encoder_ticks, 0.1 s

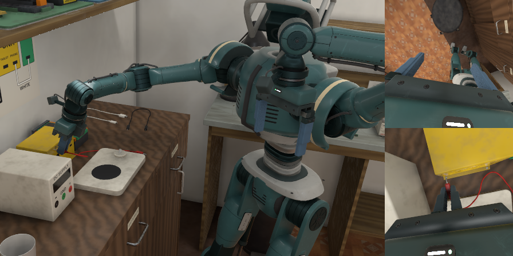R joints 71 43 -66 79 54 -94 78, 589 -335 98, 23 -26 -94, -74 -67 0, 10. L joints -4 128 34 117 -44 94 -138, 311 276 350, 0 0 -100, 0 -100 0, 110. Torso joints 477. Base. Camera 887 787 713, -52 -74 -43, -83 55 6
2858,2534,1297,2949,2665,976,2937,10,2001,3505,2439,3381,1552,3112,479,110,477,0,0,2048

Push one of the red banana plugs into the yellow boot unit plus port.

2829,2525,1291,2931,2648,1011,2939,0,2002,3505,2439,3381,1552,3112,479,110,477,0,0,2048
